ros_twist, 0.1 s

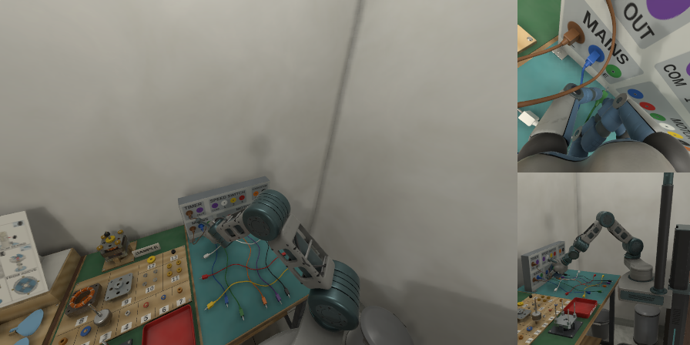R 661 76 66, 71 2 -71, 3 -100 0, 7, tips 0 -16 158, -23 0 94, 0 9 158, 17 0 122. Base. Camera 22 126 761, 79 -35 -51, -41 -91 0

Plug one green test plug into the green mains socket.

twist: {linear: {x: 0.026, y: 0.043, z: 0.053}, angular: {x: -0.08, y: 0.04, z: 0.10}}
gripper: {position: 0.000}
thumb: {thumb_x: 0.000, thumb_y: 0.000, thumb_z: 0.000}
index: {index_x: 0.000, index_y: 0.000, index_z: 0.000}
middle: {middle_x: 0.000, middle_y: 0.000, middle_z: 0.000}
ring: {ring_x: 0.000, ring_y: 0.000, ring_z: 0.000}
cmd_vel: {linear: {x: 0.000, y: 0.000}, angular: {z: 0.00}}
